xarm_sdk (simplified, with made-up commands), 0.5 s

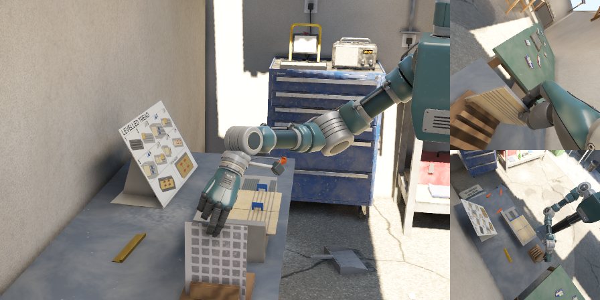R 514 243 202, 33 6 -94, -19 98 0, 2, tips 15 39 124, 23 55 125, 7 55 125, -10 40 61, -21 40 55. Base. Camera 83 1376 809, 32 -89 -32, -94 -34 1
arm.set_servo_cartesian([514.4, 242.6, 202.3, 179.9, 19.9, -169.2])
arm.set_gripper_position(13)
arm.move_thumb(14.9, 38.8, 124.4)
arm.move_index(22.6, 55.3, 125.2)
arm.move_middle(7.2, 55.4, 125.3)
arm.move_ring(-9.7, 40.1, 61.5)
arm.move_little(-20.9, 40.0, 55.4)
base.move(0.0, 0.0, 0.0)

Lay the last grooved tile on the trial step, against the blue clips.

arm.set_servo_cartesian([514.7, 242.5, 218.6, 179.9, 19.9, -169.3])
arm.set_gripper_position(0)
arm.move_thumb(21.2, 79.9, 100.6)
arm.move_index(19.3, 35.4, 115.0)
arm.move_middle(4.2, 34.7, 112.8)
arm.move_ring(-9.6, 41.7, 55.9)
arm.move_little(-21.4, 41.6, 50.7)
base.move(0.0, -0.1, 0.0)
